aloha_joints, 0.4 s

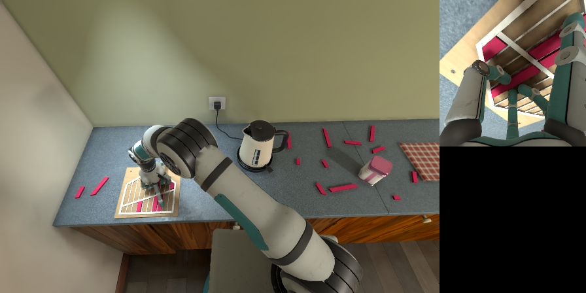R joints -54 64 76 1 41 -43, 428 504 17, -2 0 -100, -11 99 0, 21, tips 0 -19 133, 107 -35 134, 10 15 133, -11 14 133, -107 -35 134. Torso joints 868. Base. Camera 15 195 904, 59 3 -81, 6 -100 0
[-0.934, 1.117, 1.326, 0.019, 0.710, -0.756, 0.13, 0.000, -0.019, 0.133, 0.107, -0.035, 0.134, 0.010, 0.015, 0.133, -0.011, 0.014, 0.133, -0.107, -0.035, 0.134, 0.868, 0.000, 0.000, 0.000]

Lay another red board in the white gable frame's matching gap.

[-0.930, 1.099, 1.337, 0.019, 0.716, -0.761, 0.17, 0.000, -0.021, 0.133, 0.112, -0.036, 0.130, 0.012, 0.017, 0.133, -0.013, 0.017, 0.133, -0.113, -0.037, 0.129, 0.868, 0.000, 0.000, 0.000]
